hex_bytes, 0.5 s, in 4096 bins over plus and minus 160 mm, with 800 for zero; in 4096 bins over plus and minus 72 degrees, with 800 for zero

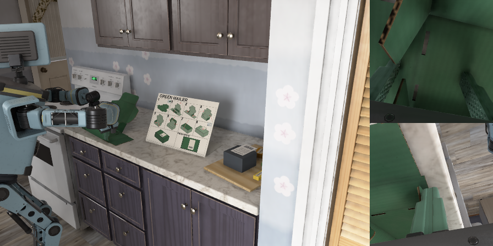R -494 731 1770, -29 90 33, -73 2 -69, 0. L -613 750 2016, 1 100 1, 66 0 -75, 80. Base. Camera 765, -1 35 94, 100 3 0

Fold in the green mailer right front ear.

5BE5C99197C186880CFFF800800800800800800466800800800
